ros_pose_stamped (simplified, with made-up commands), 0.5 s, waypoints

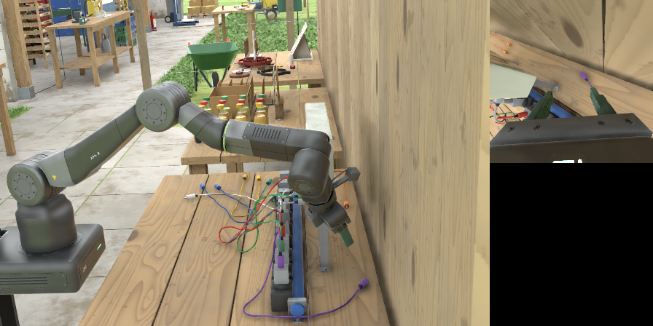R 818 -140 174, 29 50 -82, 51 -80 -31, 71. Base. Camera 742 -1509 794, -9 95 -31, 100 7 -7
pose: {position: {x: 0.8185, y: -0.1401, z: 0.1737}, orientation: {x: -0.926, y: -0.223, z: -0.210, w: 0.220}}
gripper: {position: 0.0705}
base: {forward: 0.0000, left: 0.0000, turn_left: 0.000}

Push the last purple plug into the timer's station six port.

pose: {position: {x: 0.8535, y: -0.0913, z: 0.0485}, orientation: {x: -0.837, y: -0.499, z: -0.193, w: 0.116}}
